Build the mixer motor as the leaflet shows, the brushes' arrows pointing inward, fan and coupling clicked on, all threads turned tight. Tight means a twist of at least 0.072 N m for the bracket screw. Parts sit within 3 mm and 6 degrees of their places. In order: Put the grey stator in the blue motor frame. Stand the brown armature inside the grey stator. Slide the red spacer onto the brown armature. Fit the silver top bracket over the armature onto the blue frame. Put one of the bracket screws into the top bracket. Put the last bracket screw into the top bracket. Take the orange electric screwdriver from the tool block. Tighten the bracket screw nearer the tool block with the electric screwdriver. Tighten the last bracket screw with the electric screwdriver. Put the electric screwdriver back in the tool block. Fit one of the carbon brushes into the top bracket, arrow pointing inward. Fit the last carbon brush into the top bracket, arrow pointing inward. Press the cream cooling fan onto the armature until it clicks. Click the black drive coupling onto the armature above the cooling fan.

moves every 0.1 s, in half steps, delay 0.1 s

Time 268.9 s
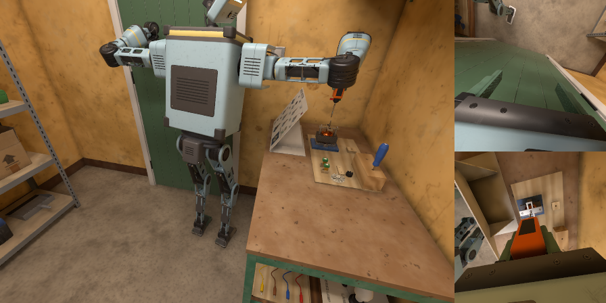C531 R641569513501600502597499475042e604535446 L386562621500600501402500520110e343539565

R477530506e494500493
R492518502
hold
hold
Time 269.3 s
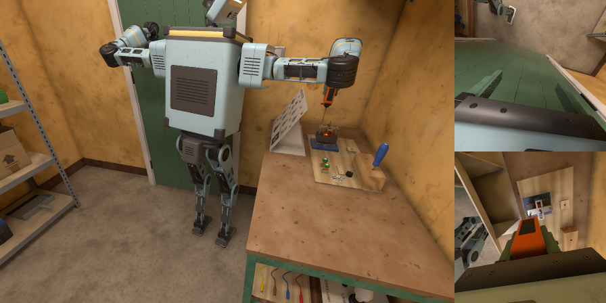C531 R634575514501600501597500475042e603535444 L386562621500600501402500520110e343539565

hold
R500506500
R502512499
R502514499
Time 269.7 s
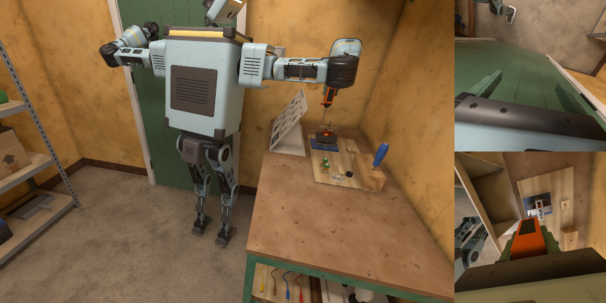C531 R634576514501600501597500475042e602535444 L386562621500600501402500520110e343539565

R500514500
R500514500
R500512500
R501512502
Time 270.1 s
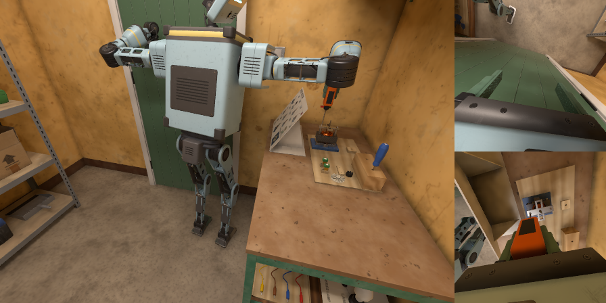C531 R634579514501600501597500475042e602534443 L386562621500600501402500520110e343539565

hold
hold
hold
R500514500
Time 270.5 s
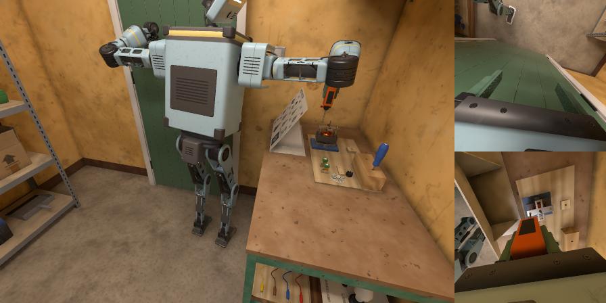C531 R634579514501600501597499475042e602534444 L386563621500600500402500520110e343539565

hold
hold
hold
hold
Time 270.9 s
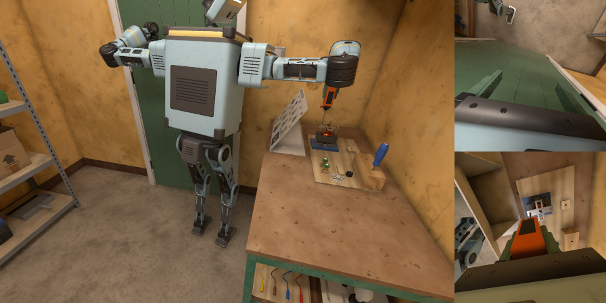C531 R634579514501600501597499475042e602534443 L386563621500600501402500520110e343539565

hold
hold
hold
hold
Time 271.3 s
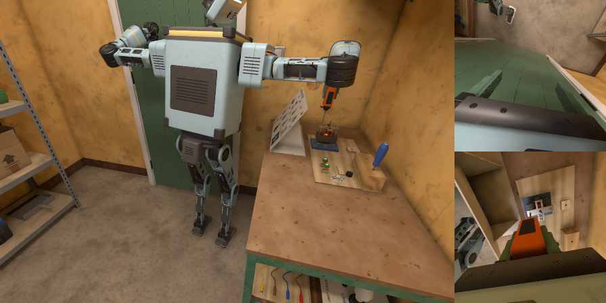C531 R634579514501600501597499475042e602534443 L386563621500600501402500520110e343539565

hold
hold
hold
hold
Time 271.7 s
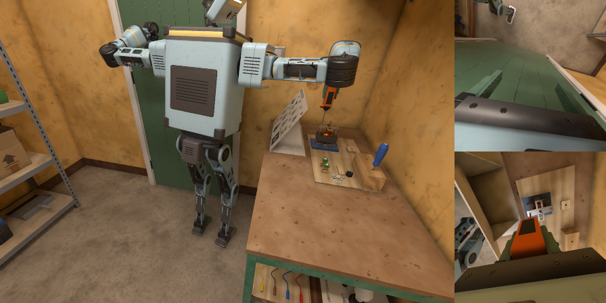C531 R634579514501600501597499475042e602534443 L386563621500600501402500520110e343539565

hold
hold
R502512499
hold
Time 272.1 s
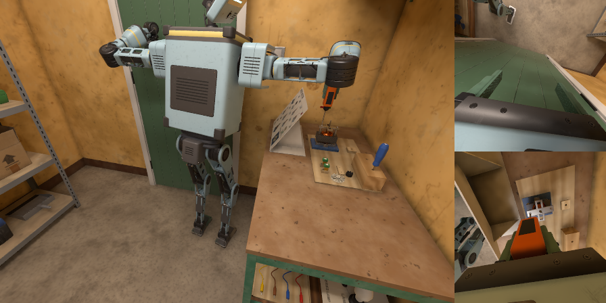C531 R634580514501600501597499475042e602534443 L386563621500600501402500520110e343539565

hold
hold
hold
R501510502
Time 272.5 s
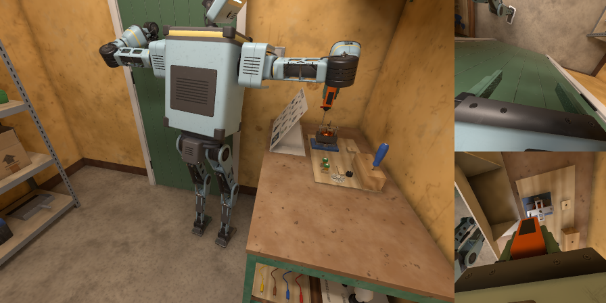C531 R634580514501600501597499475042e602534443 L386563621500600501402500520110e343539565

hold
hold
hold
hold
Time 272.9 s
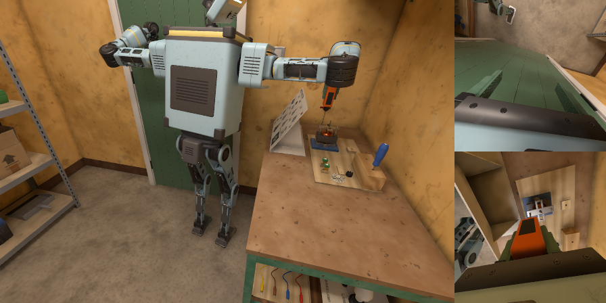C531 R634580514501600501597499475042e602534443 L386563621500600501402500520110e343539565

hold
R500510500
hold
hold
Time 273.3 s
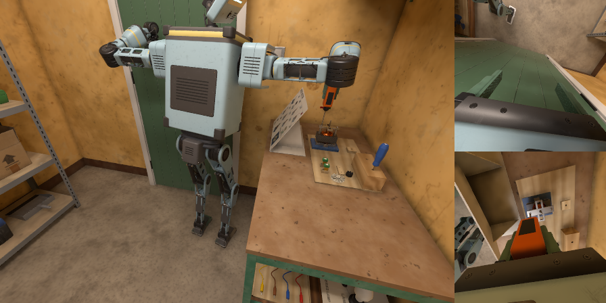C531 R634580514501600501597499475042e602534443 L386562621500600501402500520110e343539565

R502512499
hold
hold
hold
